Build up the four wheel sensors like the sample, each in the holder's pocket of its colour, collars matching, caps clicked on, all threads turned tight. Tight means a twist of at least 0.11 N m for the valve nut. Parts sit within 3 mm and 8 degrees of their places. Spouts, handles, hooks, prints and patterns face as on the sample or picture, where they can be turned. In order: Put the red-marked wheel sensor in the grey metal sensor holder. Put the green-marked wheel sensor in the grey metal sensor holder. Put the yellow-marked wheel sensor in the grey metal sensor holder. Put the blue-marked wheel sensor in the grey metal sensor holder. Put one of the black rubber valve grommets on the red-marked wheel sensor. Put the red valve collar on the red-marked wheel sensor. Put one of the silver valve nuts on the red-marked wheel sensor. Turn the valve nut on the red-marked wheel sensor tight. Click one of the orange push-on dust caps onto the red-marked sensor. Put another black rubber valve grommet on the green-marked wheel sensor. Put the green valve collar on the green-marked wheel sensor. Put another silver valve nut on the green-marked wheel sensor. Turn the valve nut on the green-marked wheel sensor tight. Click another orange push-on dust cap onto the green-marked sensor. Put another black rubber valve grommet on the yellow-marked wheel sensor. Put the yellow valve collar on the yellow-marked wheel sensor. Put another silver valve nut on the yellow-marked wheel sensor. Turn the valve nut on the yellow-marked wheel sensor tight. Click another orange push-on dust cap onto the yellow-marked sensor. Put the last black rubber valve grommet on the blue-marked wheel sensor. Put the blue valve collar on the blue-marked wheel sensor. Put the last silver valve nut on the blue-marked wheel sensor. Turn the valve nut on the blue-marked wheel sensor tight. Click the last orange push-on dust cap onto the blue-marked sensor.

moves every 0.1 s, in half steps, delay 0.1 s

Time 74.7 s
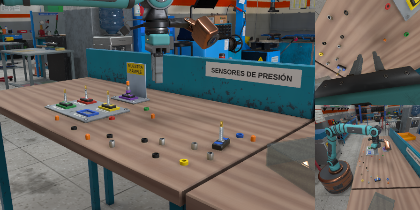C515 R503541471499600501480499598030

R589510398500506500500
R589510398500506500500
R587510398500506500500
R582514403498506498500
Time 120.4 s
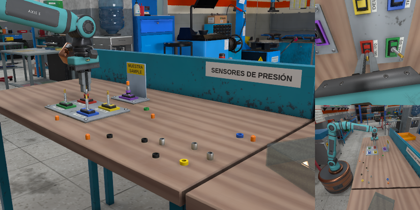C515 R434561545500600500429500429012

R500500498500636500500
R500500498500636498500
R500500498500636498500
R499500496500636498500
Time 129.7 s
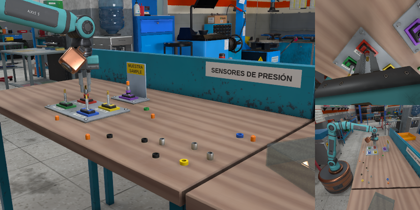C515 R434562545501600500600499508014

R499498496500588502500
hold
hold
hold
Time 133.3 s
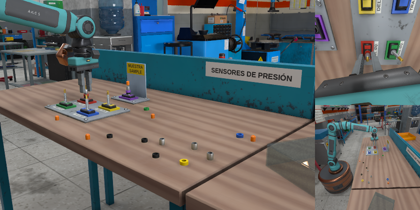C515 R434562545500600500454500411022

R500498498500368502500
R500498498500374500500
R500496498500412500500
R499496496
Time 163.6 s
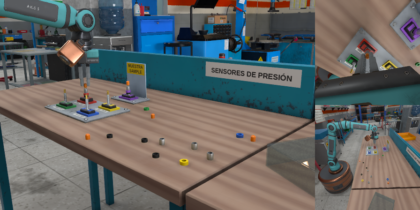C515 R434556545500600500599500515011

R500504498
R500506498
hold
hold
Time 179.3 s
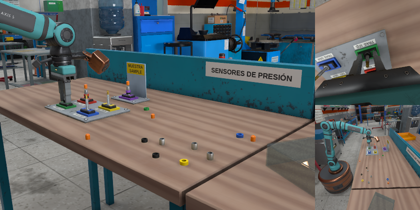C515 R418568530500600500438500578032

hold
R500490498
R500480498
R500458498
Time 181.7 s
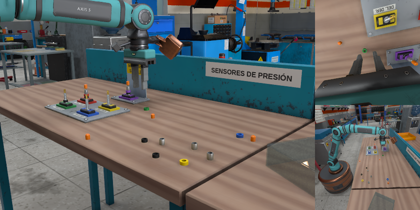C515 R487556520500600500429500570032

R515546495500498500500
R505532497
R502522498
R500514498
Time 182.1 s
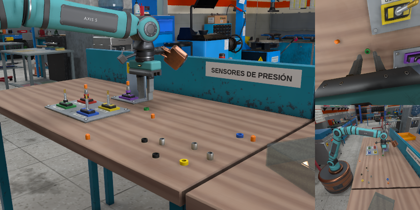C515 R491565519500600500428500569032

hold
hold
hold
R500504498
R500512498
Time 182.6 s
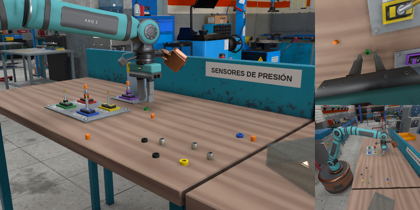C515 R491566519500600500428500569032

R500522498
R500528498
R498528498
R498522498
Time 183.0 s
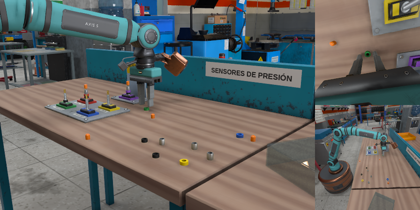C515 R491570519500600500428500569032

R498512498
hold
hold
hold
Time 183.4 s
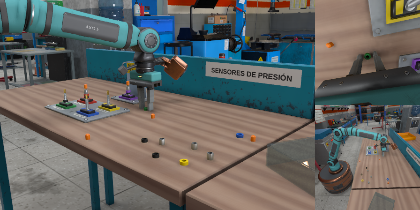C515 R491573519500600500428500569032

R500496498500500500468
hold
hold
hold
hold
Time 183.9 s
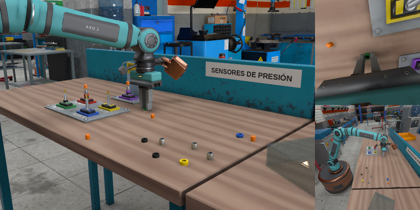C515 R491573519500600500428500569016

R500486498
R500470498
R498440498
R498416498502498500500
R498398498502488500500
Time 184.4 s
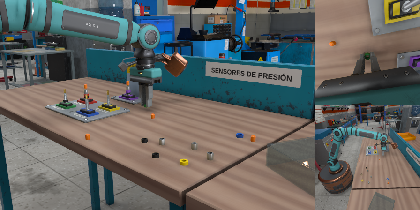C515 R491569519500600500428500569016

R496394499500478500500
R474408503500472500500
R446430507500470500500
R413456512500466500500
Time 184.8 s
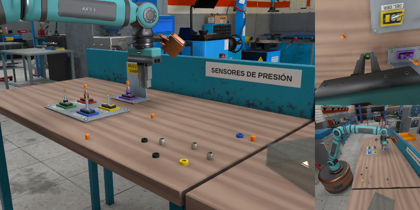C515 R490552519500600500421500561016

R387476515500464500500
R373494518500462500500
R367500520500460500500
R367504518500458500500
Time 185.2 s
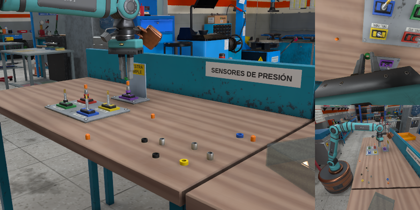C515 R472546522500600500410500543016

R367502520500458502500
R367502518502460502500
R369502519502460502500
R373502516500462502500
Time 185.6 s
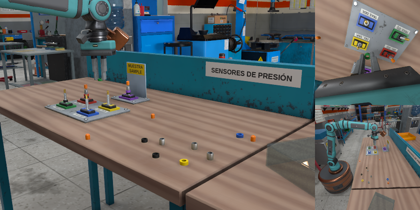C515 R449547525500600500402500518016

R381502517500464502500
R399504513500470502500
R419506511500476500500
R440510506500482500500
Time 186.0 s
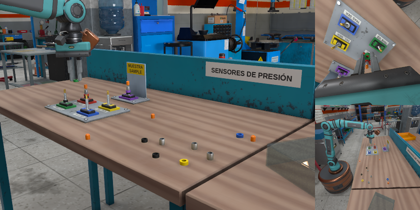C515 R430548528500600500400500498016

R458514505500486500500
R474514501
R488512500500496502500
R494506499
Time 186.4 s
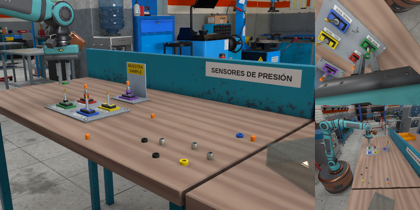C515 R419551530500600499401500486016

hold
hold
hold
R499504496
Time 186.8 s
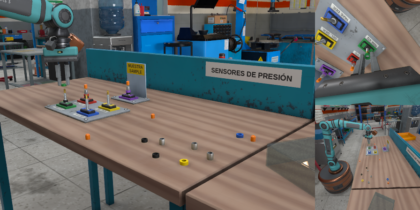C515 R418552530500600500401500485016

R499512496
R500522498
R500528498
R500534498
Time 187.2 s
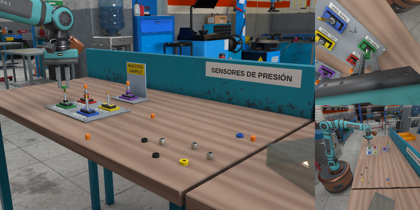C515 R418555530500600499401499485016

R500538498
R500538498
R500534498
R499526496
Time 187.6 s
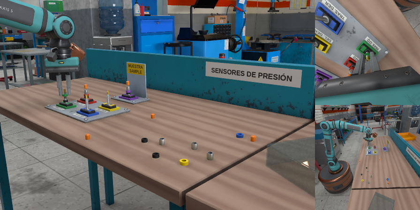C515 R418562530500600499401499485016

R499518496
hold
hold
hold
R498502498500500500514
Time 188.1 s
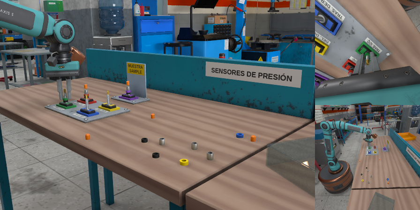C515 R418565530500600500401500485016

hold
hold
hold
R500490498
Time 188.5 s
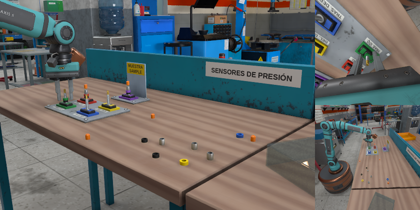C515 R418566530500600500401500485030

R500480498
R500458498502498500500
R499430496502496500500
R504410491500490500500
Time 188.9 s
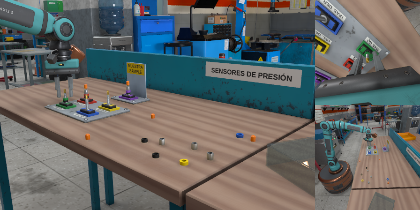C515 R418562530500600500401500485030

R514406481500486500500
R534420458500482500500
R557442433500480500500
R576466413500478500500
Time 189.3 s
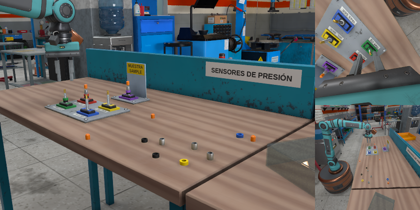C515 R422547526500600500403500476030

R584488403500476500500
R587502398500476500500
R587510398500476498500
R587514398500476498500
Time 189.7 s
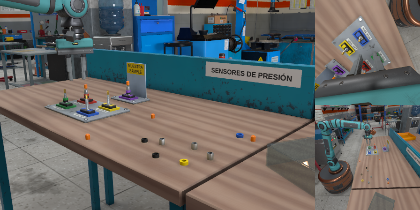C515 R437545509499600501407500462030

R585518400500476498500
R585518400498476500500
R585520400498476500500
R585520400498476500500
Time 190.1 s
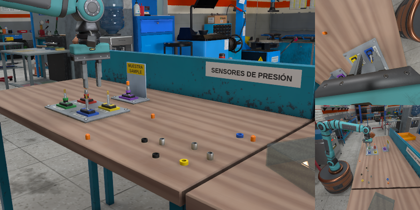C515 R453548492499600501414500449030

R585520400500476498500
R585518400500476498500
R585518400500476498500
R587520400498476498500
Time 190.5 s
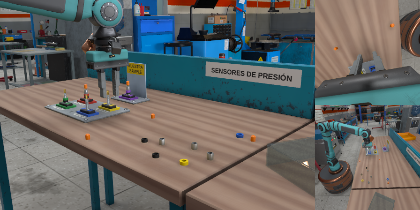C515 R468552475500600501423500436030

R585518400498476498500
R585520400498476500500
R586518402500476500500
R582520405500478500500
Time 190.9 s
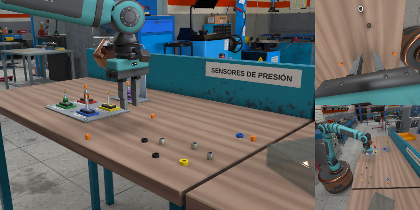C515 R484556458499600500433500425030

R579520410500478498500
R567522421498480498500
R556524435498484498500
R539526453498488498500
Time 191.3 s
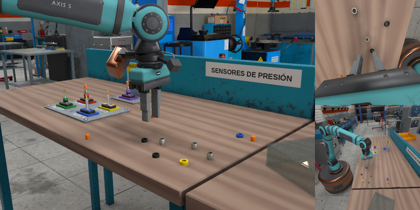C515 R497559444500600501443500418030

R526526470500490498500
R515524483
R506518491
R502510498
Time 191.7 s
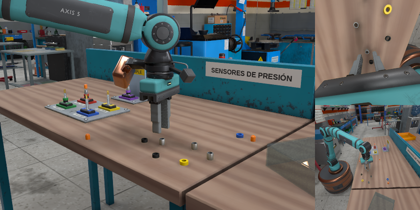C515 R503565437500600500449500414030

R498504500
hold
hold
hold
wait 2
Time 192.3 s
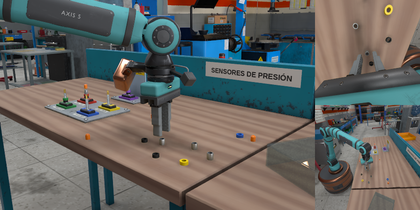C515 R503566436500600500448500414030

R496498503
R497498505
hold
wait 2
R498500500500502500500
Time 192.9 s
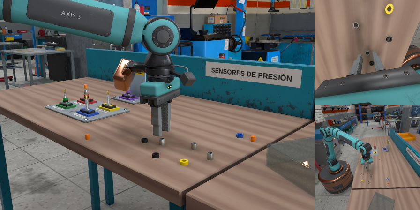C515 R503566437500600500448500414030

R498504500500506500500
R498512500500510500500
R498520500500512500500
R498526500
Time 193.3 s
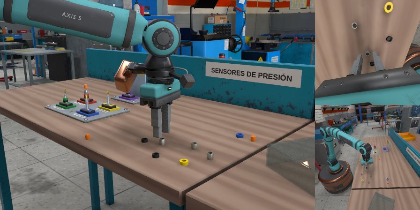C515 R503568437500600500445500416030

R498526500
R498516500
R498506500
hold
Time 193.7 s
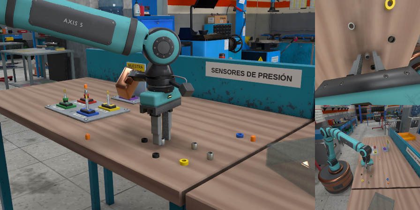C515 R503572437500600500443500418030

hold
hold
R498496500500500500470
hold
hold
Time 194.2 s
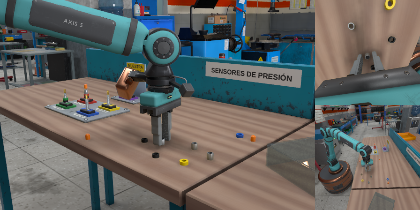C515 R503572437500600500443500418029

hold
R498492502
R496480503
R485464515500496500500
R465450538500488500500
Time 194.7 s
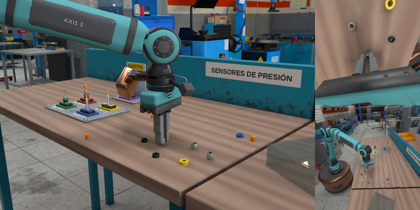C515 R503571437500600500443500418012

R442448563500480500500
R423454583500472500500
R412466596500466500500
R407474601500462500500
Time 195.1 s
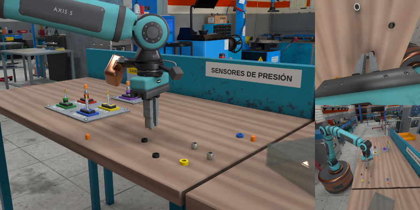C515 R495563446500600500452500412012

R407476601500462500500
R407476601500462500500
R407476601500464502500
R407476603500464502500
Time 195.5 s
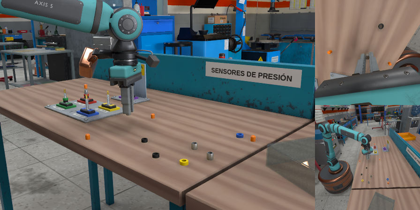C515 R479559464501600500473500404012

R407476601500464502500
R407478601502462500500
R409476601502462500500
R409478601502462502500
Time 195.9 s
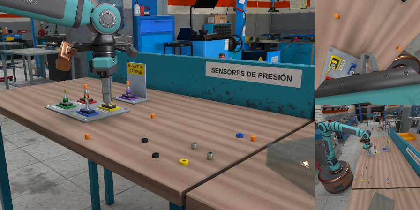C515 R464556479500600499493499400012

R409476601500464502500
R409476601500464502500
R407476601500462500500
R409478601502462500500
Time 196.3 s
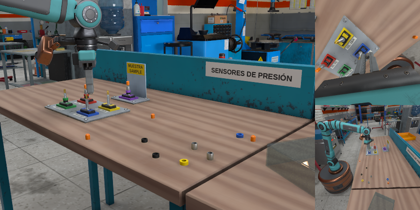C515 R446552500500600499518499402012

R408478599502462500500
R412478596502464502500
R420484586500468502500
R434492573500474502500
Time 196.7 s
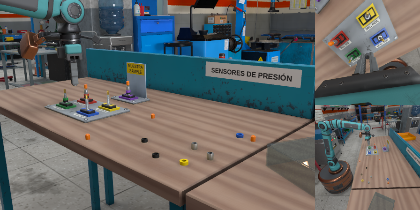C515 R430548517501600500541499409012

R448504556500478502500
R463512538502484500500
R476516523502488500500
R486516511
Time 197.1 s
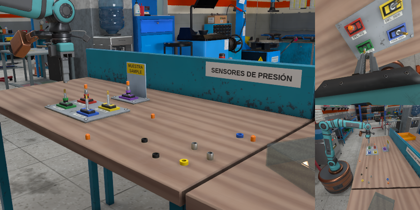C515 R420549529500600500554500416012

R495512503
hold
hold
hold
